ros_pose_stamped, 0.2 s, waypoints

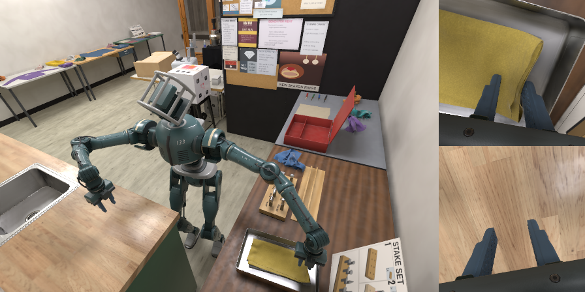R 458 -179 219, 0 0 -100, -99 14 0, 40. L 372 713 46, 1 -4 -100, 2 100 -4, 29. Base. Camera 847 568 1005, -74 -30 -61, -33 94 -7
right_pose: {position: {x: 0.4583, y: -0.1785, z: 0.2193}, orientation: {x: 0.654, y: -0.756, z: 0.001, w: 0.000}}
right_gripper: {position: 0.0404}
left_pose: {position: {x: 0.3724, y: 0.7134, z: 0.0459}, orientation: {x: 0.008, y: 1.000, z: -0.019, w: 0.005}}
left_gripper: {position: 0.0285}
base: {forward: 0.0000, left: 0.0000, turn_left: 0.000}

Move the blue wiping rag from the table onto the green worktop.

right_pose: {position: {x: 0.4581, y: -0.1786, z: 0.2194}, orientation: {x: 0.654, y: -0.756, z: 0.001, w: 0.000}}
left_pose: {position: {x: 0.3718, y: 0.7172, z: 0.0559}, orientation: {x: 0.008, y: 1.000, z: -0.010, w: 0.004}}
base: {forward: 0.0000, left: 0.0001, turn_left: 0.000}
